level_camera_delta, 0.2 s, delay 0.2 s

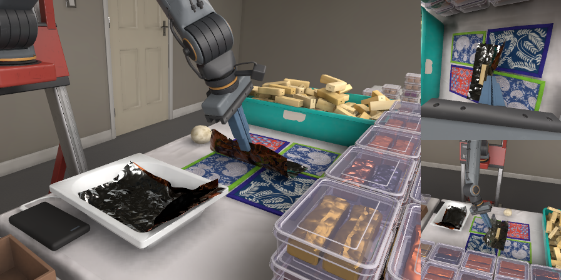R 96 275 733, 36 88 31, -50 46 -73, 2. Camera 352, 1 34 94, 100 -4 0

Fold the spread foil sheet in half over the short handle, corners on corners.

R510492515473500518503
